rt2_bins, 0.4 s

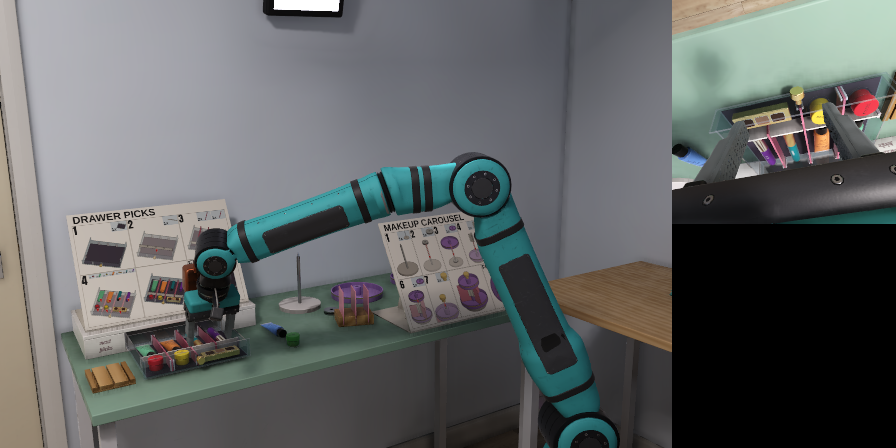R 712 482 88, 35 -12 -93, 33 94 0, 77. Base. Camera -419 1305 618, 66 -73 -20, -75 -67 -2

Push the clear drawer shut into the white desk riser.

0 120 139 126 123 119 128 229 128 128 128
